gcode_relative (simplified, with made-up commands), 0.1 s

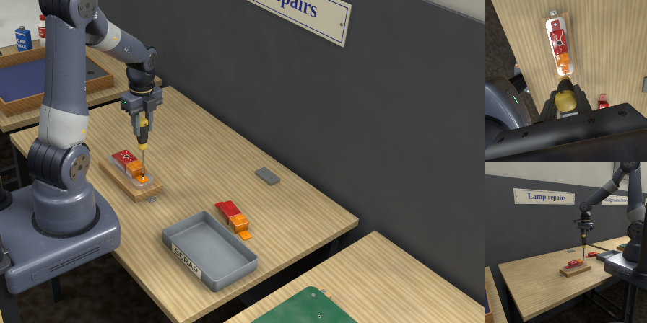R 368 135 231, 1 0 -100, 100 8 1, 31. Base. Camera -383 -1091 1136, 56 60 -57, 76 -64 8

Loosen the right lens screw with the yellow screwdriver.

G91 G1 X1.0 Y1.0 Z-4.0 A-0.1 B0.0 C1.9 S21.6
